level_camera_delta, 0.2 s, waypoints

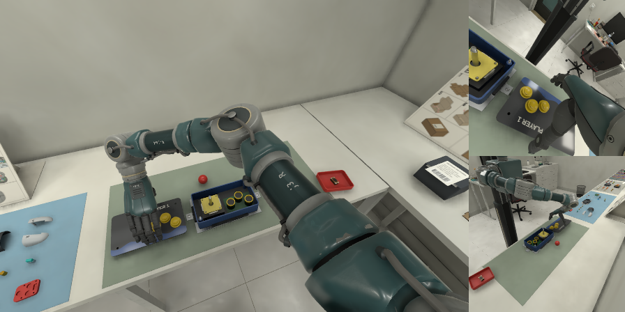R -231 551 288, -1 100 2, 33 3 -94, 96, tips 15 -27 115, 21 120 116, 4 121 116, -12 121 112, -29 118 91. Base. Head -20 46. Camera 608, 0 72 70, 100 0 0

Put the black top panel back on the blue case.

R497502499501500501500t500499499i500501500m500500500r500500500l500500500
